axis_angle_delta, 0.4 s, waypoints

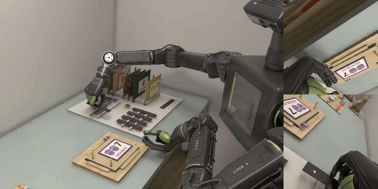R 522 -442 901, 0 0 -100, 63 78 0, 8, tips 18 30 107, 18 62 109, 6 44 66, -10 40 59, -21 40 53. L 358 -141 939, 83 -56 1, 6 10 99, 14, tips 15 -32 125, 24 -61 126, 7 -62 125, -10 -40 66, -21 -39 60. Base. Camera 567 738 1528, -18 -89 -42, -98 17 7

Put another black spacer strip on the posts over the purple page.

right position: -1.5 10.7 2.3; rotation: 0.34 -0.05 0.94 0.8; gripper: 0.0; thumb: 0.0 0.6 -0.3; index: 0.1 -0.7 -0.3; middle: 0.0 0.0 -0.3; ring: -0.1 0.1 -0.2; little: 0.0 0.0 -0.1
left position: 0.0 0.0 0.0; gripper: 1.5; thumb: 0.0 0.1 0.0; index: 0.0 -0.1 0.0; ring: 0.0 0.0 0.0; little: 0.0 0.0 0.0
base: 0.0 0.0 0.0
